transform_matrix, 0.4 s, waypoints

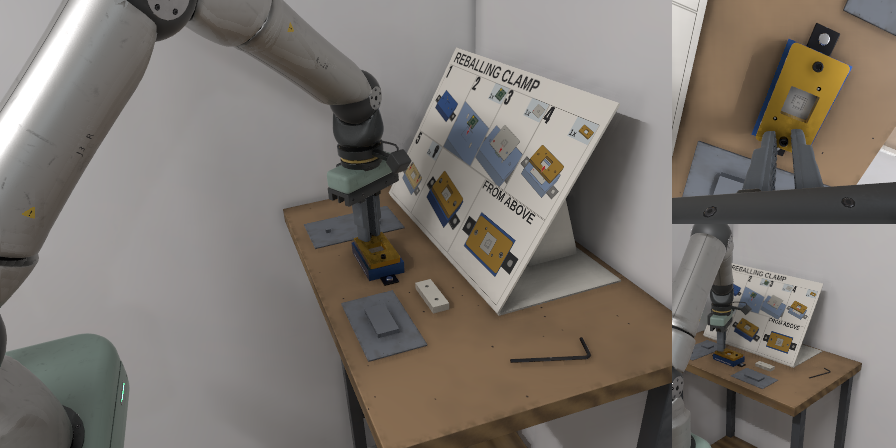R 538 280 42, 1 0 -100, -89 -46 0, 13. Camera 332 -482 482, 17 86 -47, 96 -25 -11
matrix: 0.461 -0.887 0.005 0.538 -0.887 -0.461 0.000 0.280 0.003 -0.005 -1.000 0.042; gripper: 0.013

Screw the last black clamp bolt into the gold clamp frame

matrix: 0.987 -0.160 0.006 0.537 -0.160 -0.987 -0.005 0.280 0.007 0.004 -1.000 0.042
